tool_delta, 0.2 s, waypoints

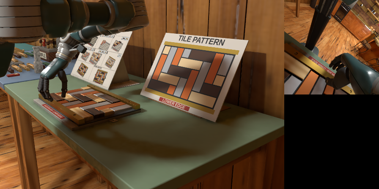R -320 314 1039, 6 100 4, -78 7 -62, 34, tips 15 22 125, 21 71 126, 4 72 126, -13 72 122, -28 74 110. Base. Camera 1232, 0 29 96, 100 2 0

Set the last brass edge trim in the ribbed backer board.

R500516455500500500516t500492500i500508499m500508500r501508500l500508500
